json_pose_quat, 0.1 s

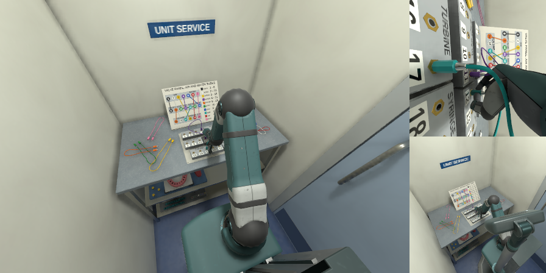R 624 -112 41, 36 -52 -78, 88 46 9, 1, tips 16 35 106, 18 57 109, 6 45 63. Base. Head -19 47. Camera 14 147 740, 65 -22 -73, -32 -95 0
{"arm": {"position": [0.624, -0.112, 0.041], "rotation": [0.307, 0.501, 0.798, -0.134], "gripper": 0.001, "thumb": [0.016, 0.035, 0.106], "index": [0.018, 0.057, 0.109], "middle": [0.006, 0.045, 0.063]}, "base": [0.000, 0.000, 0.000], "head": [-0.327, 0.820]}

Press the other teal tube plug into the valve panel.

{"arm": {"position": [0.622, -0.111, 0.038], "rotation": [0.304, 0.499, 0.800, -0.137], "gripper": 0.000, "thumb": [0.020, 0.057, 0.092], "index": [0.024, 0.036, 0.093]}}
